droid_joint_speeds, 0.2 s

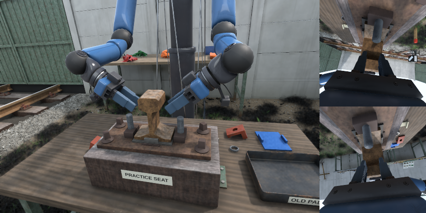R joints 1 24 65 52 -91 -93, 575 -50 265, -1 79 -61, -100 -2 0, 37. L joints 4 23 66 52 -92 -92, 574 77 263, 2 -79 -62, 100 2 0, 36. Torso joints 820. Base. Camera 1072 192 486, -87 -27 -40, -27 96 -7

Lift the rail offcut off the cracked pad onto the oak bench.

[-0.03, -0.01, -0.02, 0.00, 0.05, -0.01, 0.61, -0.05, -0.02, 0.00, 0.00, 0.05, 0.01, 0.62, 0.000, 0.000, 0.000, 0.00]
